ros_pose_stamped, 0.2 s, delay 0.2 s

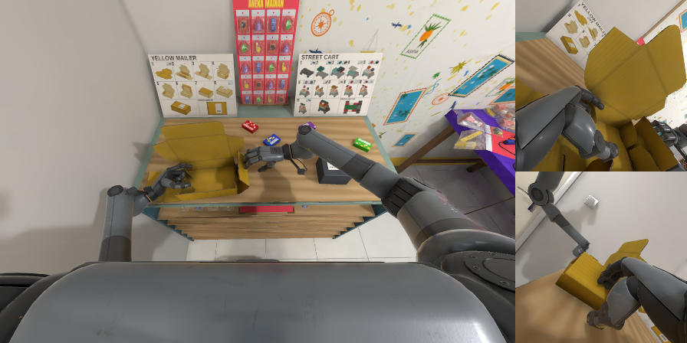R 512 15 78, -5 62 -78, -6 78 62, 55, tips 17 11 123, 27 82 125, 6 83 125, -16 83 121. L 474 284 69, 13 -99 -11, -99 -14 8, 46, tips 19 -5 123, 28 -90 125, 6 -44 73, -13 -41 66. Base. Head 0 58. Camera 117 -1 676, 53 0 -85, 0 -100 0
right_pose: {position: {x: 0.5120, y: 0.0153, z: 0.0782}, orientation: {x: 0.034, y: -0.944, z: -0.329, w: 0.014}}
right_gripper: {position: 0.0547}
right_thumb: {thumb_x: 0.0165, thumb_y: 0.0114, thumb_z: 0.1234}
right_index: {index_x: 0.0268, index_y: 0.0823, index_z: 0.1247}
right_middle: {middle_x: 0.0056, middle_y: 0.0829, middle_z: 0.1246}
right_ring: {ring_x: -0.0158, ring_y: 0.0827, ring_z: 0.1213}
left_pose: {position: {x: 0.4739, y: 0.2843, z: 0.0694}, orientation: {x: 0.580, y: -0.467, z: 0.484, w: 0.459}}
left_gripper: {position: 0.0458}
left_thumb: {thumb_x: 0.0193, thumb_y: -0.0047, thumb_z: 0.1235}
left_index: {index_x: 0.0275, index_y: -0.0901, index_z: 0.1247}
left_middle: {middle_x: 0.0056, middle_y: -0.0438, middle_z: 0.0733}
left_ring: {ring_x: -0.0132, ring_y: -0.0407, ring_z: 0.0655}
base: {forward: 0.0000, left: 0.0000, turn_left: 0.000}
head: {pan: 0.001, tilt: 1.012}

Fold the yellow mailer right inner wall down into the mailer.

right_pose: {position: {x: 0.5058, y: 0.0686, z: 0.0770}, orientation: {x: 0.035, y: -0.938, z: -0.345, w: 0.013}}
right_gripper: {position: 0.0492}
right_thumb: {thumb_x: 0.0170, thumb_y: 0.0145, thumb_z: 0.1234}
right_index: {index_x: 0.0268, index_y: 0.0783, index_z: 0.1242}
right_middle: {middle_x: 0.0056, middle_y: 0.0803, middle_z: 0.1240}
right_ring: {ring_x: -0.0157, ring_y: 0.0794, ring_z: 0.1213}
left_pose: {position: {x: 0.4726, y: 0.2845, z: 0.0626}, orientation: {x: 0.583, y: -0.461, z: 0.480, w: 0.467}}
left_gripper: {position: 0.0461}
left_thumb: {thumb_x: 0.0165, thumb_y: -0.0040, thumb_z: 0.1233}
left_index: {index_x: 0.0275, index_y: -0.0897, index_z: 0.1249}
left_middle: {middle_x: 0.0056, middle_y: -0.0438, middle_z: 0.0734}
left_ring: {ring_x: -0.0132, ring_y: -0.0407, ring_z: 0.0656}
